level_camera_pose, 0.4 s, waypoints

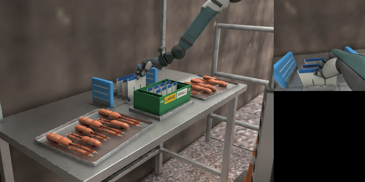R 6 401 1421, -63 68 -37, -51 0 86, 0, tips 15 41 125, 16 55 126, 6 44 68. Base. Camera 522, 0 32 95, 100 0 0
R501600605437568463449500586000t500500500i500500500m500500500 B500500500

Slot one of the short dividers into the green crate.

R502582605437568463449500586000t500505499i501495498
